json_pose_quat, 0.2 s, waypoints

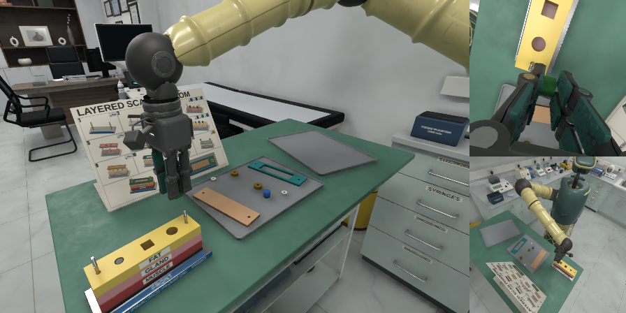R 731 101 165, 0 -1 -100, 98 -20 0, 18. Camera 404 385 431, 48 -75 -44, -85 -53 -2
{"arm": {"position": [0.731, 0.101, 0.165], "rotation": [0.003, 0.776, 0.631, -0.003], "gripper": 0.018}}

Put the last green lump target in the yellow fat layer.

{"arm": {"position": [0.726, 0.188, 0.147], "rotation": [0.004, 0.786, 0.618, 0.003], "gripper": 0.000}}
